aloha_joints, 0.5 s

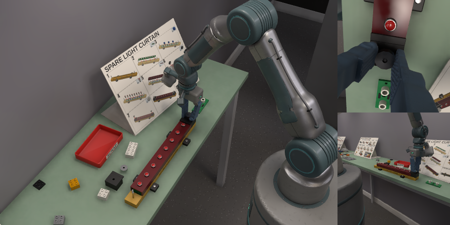R joints 23 38 109 -1 33 80, 513 -204 66, 0 -1 -100, 98 -21 0, 24. Torso joints 245. Base. Camera 75 899 1276, 30 -64 -71, -91 -42 0
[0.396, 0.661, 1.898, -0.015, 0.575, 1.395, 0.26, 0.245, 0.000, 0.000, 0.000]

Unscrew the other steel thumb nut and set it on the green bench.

[0.381, 0.650, 1.923, -0.005, 0.570, 0.250, 0.00, 0.245, 0.000, 0.000, 0.000]
